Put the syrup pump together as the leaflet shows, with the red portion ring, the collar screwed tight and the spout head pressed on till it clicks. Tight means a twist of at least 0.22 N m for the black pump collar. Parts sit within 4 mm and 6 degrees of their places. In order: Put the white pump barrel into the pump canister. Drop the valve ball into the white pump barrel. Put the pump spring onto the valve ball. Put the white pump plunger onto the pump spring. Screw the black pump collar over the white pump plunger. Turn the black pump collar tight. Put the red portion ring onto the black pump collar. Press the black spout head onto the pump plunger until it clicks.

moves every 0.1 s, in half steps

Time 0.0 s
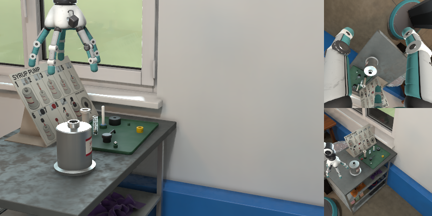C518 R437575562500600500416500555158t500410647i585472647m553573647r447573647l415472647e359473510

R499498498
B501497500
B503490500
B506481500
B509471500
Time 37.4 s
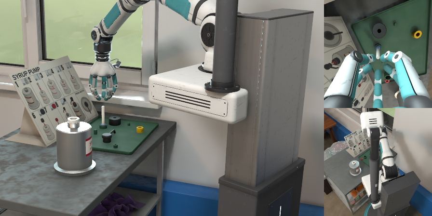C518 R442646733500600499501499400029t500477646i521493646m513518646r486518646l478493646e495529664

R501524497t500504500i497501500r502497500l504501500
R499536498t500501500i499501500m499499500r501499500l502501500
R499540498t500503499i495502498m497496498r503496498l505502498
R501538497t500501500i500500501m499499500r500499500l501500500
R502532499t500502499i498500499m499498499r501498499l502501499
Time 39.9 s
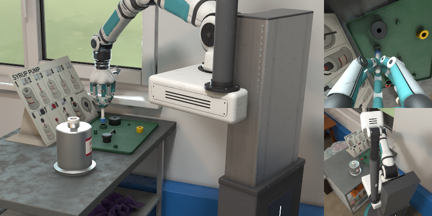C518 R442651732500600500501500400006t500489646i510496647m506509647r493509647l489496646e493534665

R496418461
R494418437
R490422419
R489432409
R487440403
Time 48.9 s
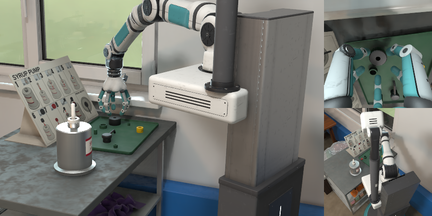C518 R453665746500600500520500402067t500458646i540487646m524533646r475534646l460487646e498549672

R502530499t500506498i492503498m495493498r505494498l508503498
R502532499t500501500i499500500m500500501r501499500l501501500
R501528497t500503500i497501500m498497500r502497500l503501500
R501520497t500498501i502499501m502503501r498502501l497499501
Rr499502501l498499501
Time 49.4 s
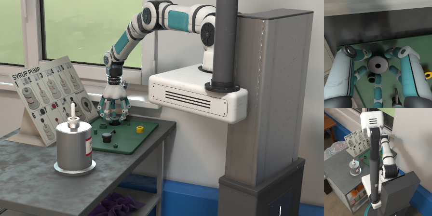C518 R453673746500600500520500402058t500462646i536488646m522530646r478530646l465489646e498556673

R501502497
Rt500501500i499500500m499499500r500500501l501500500
Rt500504500i496501500m497496500r502496500l504502500
Rr503496500
Rt500504500i496502500m497496500r503496500l504501500
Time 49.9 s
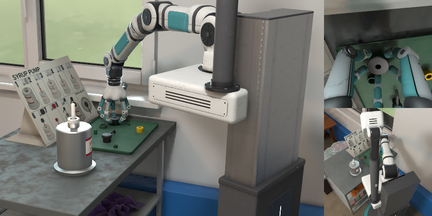C518 R453673746500600500520500402056t500464646i534489646m521529646r479529647l466489646e498556673

Rt500504500i496502500m497496500r503496500l505501500
Rt500504500m497496500r503496500
Rt500504500i496501500m497496500r503496500l504501500
Rt500501499i498500499m499498499r502498499l502501499
Rt500505498i493502497m495493496r505493496l508503497
Rt500509496i487504495m492488494r508489494l513504494
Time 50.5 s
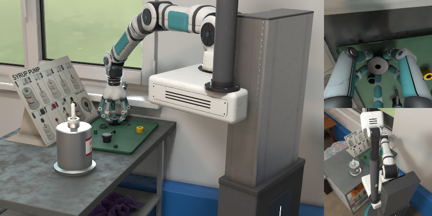C518 R453673746500600500520500402048t500467646i531490646m518525646r482525647l469490646e498556673

R502494499t500511496i486505494m491487494r509488494l515505494
R502482499500498500500m491488494
R501466496500494500500
R498444488500490500500l514504494
R496426476500486500500
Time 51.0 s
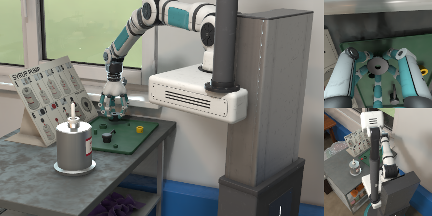C518 R453669746500600500523500403046t500468646i530490646m518525646r482525646l470490646e498549672

R492416458500484500500
R489416441500482500500
R484420427498482501500
R482426422497482499500
R482434415497482499500
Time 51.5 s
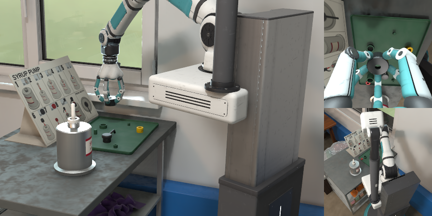C518 R449646729500600500540500408046t500468646i530490646m518525646r482525646l470490646e497522663

R481440411500482500500
R481442410500484500500
R480446408497484499500
R479450406497482499500
R481452405498482501500
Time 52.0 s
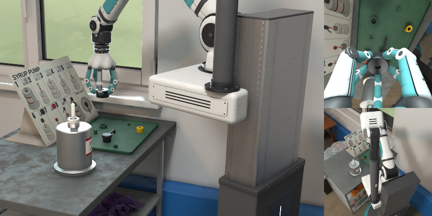C518 R444631705500600500554500416046t500468646i530490646m518525646r482525646l470490646e498503647

R481454403498484501500
R481458403498484501500
R481460403497482499500
R480462401499482498500
R478464402500482500500
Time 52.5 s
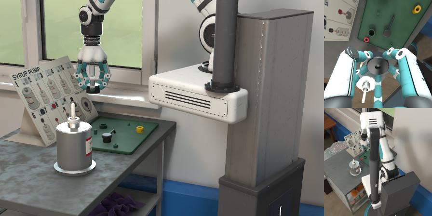C518 R438620678501600500567500426046t500468646i530490646m518525646r482525646l470490646e500490631

R480466401498482501500r507488494l515503494
R480468401498484501500
R479470399498484501500
R479474399498482501500
R480478401498482501500
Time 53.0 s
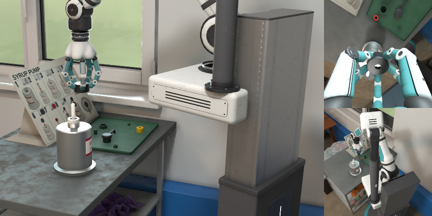C518 R432612650500600501579500438046t500468646i530490646m518525646r482524646l470490646e503483617

R483486411498484501500
R486494425498484501500
R491504446498482501500
R496508468500484500500
R499506485500490500500
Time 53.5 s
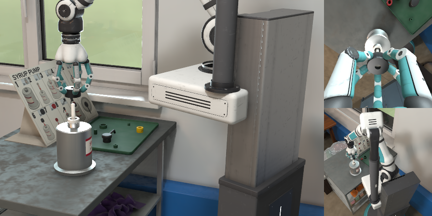C518 R428611632500600501587500451046t500468646i530490646m518525646r482524646l471490646e502482610

R501500497498496501500
R503498501
Rm492488494r508489495l514504494
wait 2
R504498501
R505498503
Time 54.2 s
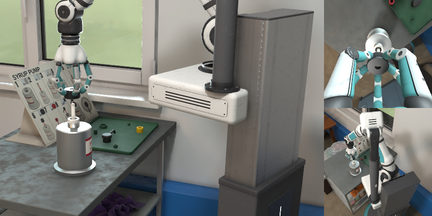C518 R428612632500600500588500453046t500468646i530490646m518525646r482524646l470490646e502482610

hold
hold
hold
R504510501
R504524501
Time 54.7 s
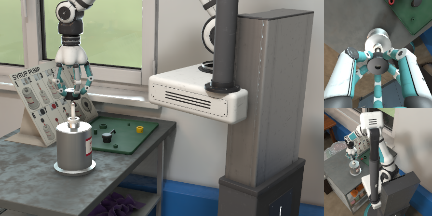C518 R428614632500600500588500453046t500468646i530490646m518525646r482524646l470490646e502482610

R504534501
R503534501
R503530501
R502524499
R504518499
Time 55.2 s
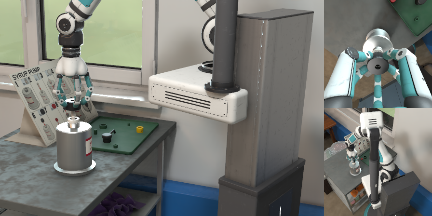C518 R428622632500600500588500453046t500468646i530490646m518525646r482524646l470490646e497486612

R504514499i486503495m493488495r509490495
R503514501
R503518501
R504524499
R504528499
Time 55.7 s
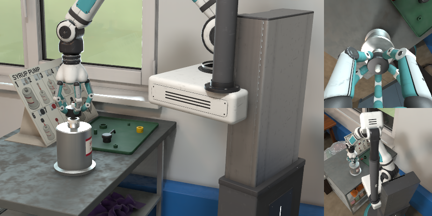C518 R428628632500600500588500453046t500468646i530489646m519524646r483525646l470490646e493488613

R502528499
R503526501
R503520501t500511496i486505494m491489494r507489495
R504516499
hold
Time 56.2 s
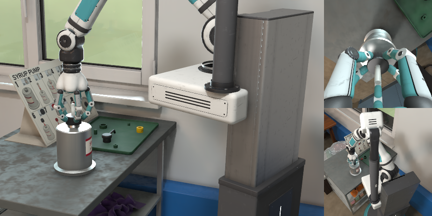C518 R428634632500600500588500453046t500468646i530490646m518525646r482525646l470490646e489491614

R503500501
hold
hold
R503500501500516500500t500509496i489504495m493490495r506490495l513502495
R503500501500536500500t500507497i490503496m494491496r505491496l511501496
R503500501500566500500i491503497m495492497r505492497l510501497
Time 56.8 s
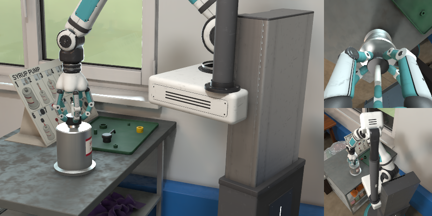C518 R428634632500600500582500442046t500468646i530490646m518525646r482525646l470490646e489492614

R503500501500590500500t500506498i492502497m495493497r504493497l509501497
R503500501500602500500i493502497m496493497
R503500501500606500500t500505498m496494497r504494497l508501497
R503500501500606500500
R503500501500606500500i493502498m496494498r503494498
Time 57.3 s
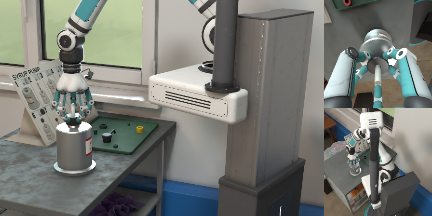C518 R428634632500600500504500400047t500468646i530490646m518525646r482526646l470490646e489492614

R503498501500606500500l507500498
R503498501500604500500
R503500501500604500500
R503500501500604500500
R503498501500604500500
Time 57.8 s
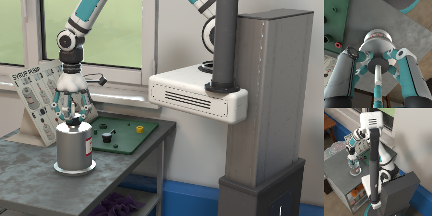C518 R428634632500600500419500441047t500468646i530490646m519525646r482525646l470490646e489492614

R503498501500604500500
R503498501500604500500
R504498501500604500500
R504498501500604500500
R504498501500604500500
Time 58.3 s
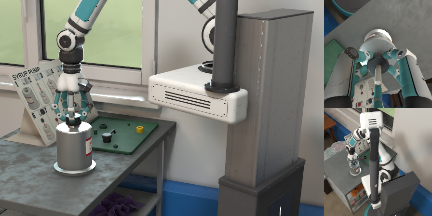C518 R428634632500600500406500534047t500468646i530490646m519525646r482525646l470490646e489492614

R504498501500604500500
R503498501500604500500
R503498501500604500500
R502498499500604500500
R504498499500604500500
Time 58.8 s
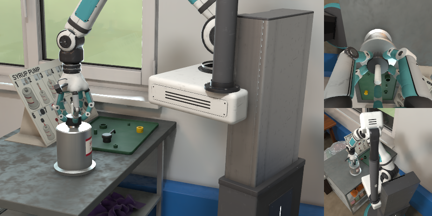C518 R428634632500600500476500597047t500468646i530490646m518525646r481525646l470490646e489492614

R504498501500604500500
R503498501500604500500
R502496499500604500500
R502496499500604500500
R502498499500604500500
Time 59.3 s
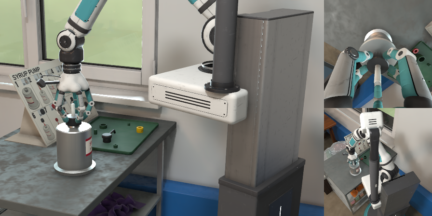C518 R428635632500600500567500574047t500468646i530490646m518525646r481525646l470490646e489492614

R502496499500604500500
R503496501502604499500
R503496501502604499500
R502496499501576502500
R503496501501534502500
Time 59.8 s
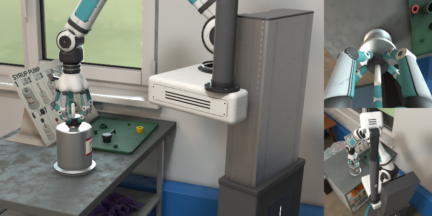C518 R428635632500600500600500493047t500468646i530490646m518525647r481525646l470490646e489492614

R503496501500508500500
hold
Rt500505499i494502498r504495498
Rt500502499i497501499m498497499r502498499l504501499
Rt500500499i500499500m501500500r500499500l500500501
R502496499500496500500t500499500i501500500r499500500l499500500
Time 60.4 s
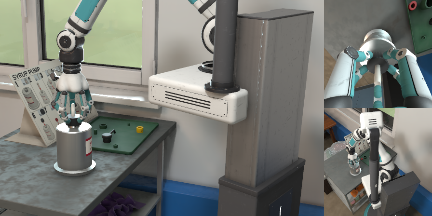C518 R428634632500600500600499490049t500467646i531490646m519526647r480526647l468490647e489492614

R502498499500494500500i501500500m501501500r500501500
R502500499500486500500t500499500r500501499l499499499
R504504499500474500500t500498500i501499500m501501500r499501500l498499500
R504506499500448500500t500497500i503499500m502503500r498503500l497499500
R504504501500420500500t500498500i503499500
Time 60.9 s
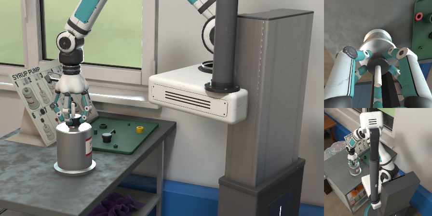C518 R428636632501600500598499521055t500464646i533489646m520529647r479528647l466489647e488492614

R503500501498402501500r498503500l497499500
R504498501498398501500t500499500i502499500m502502500
R504498501501396502500l499500500
R502498499501396502500
R502496499500398500500i501500500
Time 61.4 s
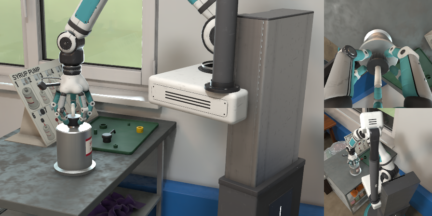C518 R428636632500600500547500588059t500463646i535488647m522531647r477530647l464488647e488492614

R503498501500398500500
R504498501500396500500t500499501
R504498499500396500500
R502498499500396500500
R503498501500398500500
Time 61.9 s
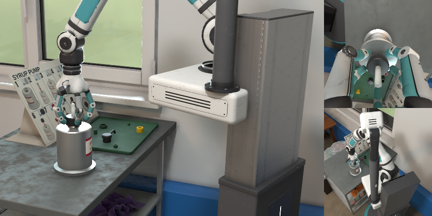C518 R428636632500600500445500583060t500462647i536488647m523531647r477530647l464488647e489492614

R503498501500398500500
R502498499500396500500
R504498499500396500500
R504498501499398498500
R503498501500398500500
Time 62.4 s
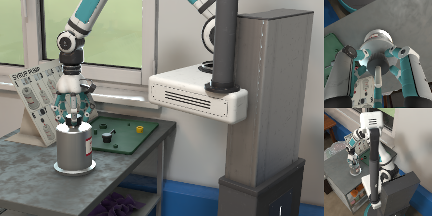C518 R429636632500600500401500511060t500462647i536488647m523531647r477530647l464488647e488492614

R502498499500396500500
R504498499500396500500
R503498501500398500500
R503498501500398500500
R503498501500396500500
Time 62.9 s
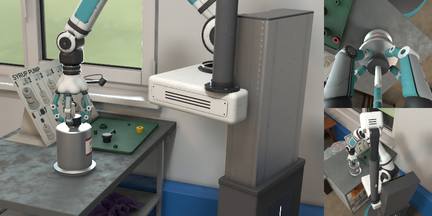C518 R428636632500600500435500424060t500462647i536488647m523531647r477530647l464488647e488492614

R502498499500396500500
R504498499500416500500t500505500i497501500m497496500r503497500l504501500
R504498499500448500500t500506500i495501500m496495500r504496500l505502500
R503498501500474500500t500506500i495501500m496495500r504496500l505502500
R503498501500488500500t500506500i495502500m496495500r503496500l505502500
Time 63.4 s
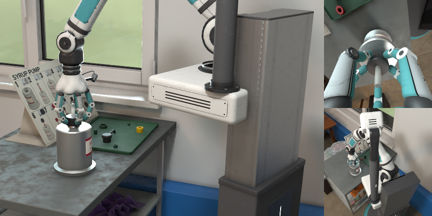C518 R428636632501600500494500400050t500467647i532489647m519527647r481527647l469490647e488492614

Rt500501500i495502500m496495500r503495500l505502500
R502498499498502501500t500503499i499501500m498497499r501498499l502501499
R502498499498512501500t500506497i494501497m496493496r504494497l506502497
R503498501501526502500t500509496i492502496m495492495r505493496l508503496
R504498501503550501500t500508497
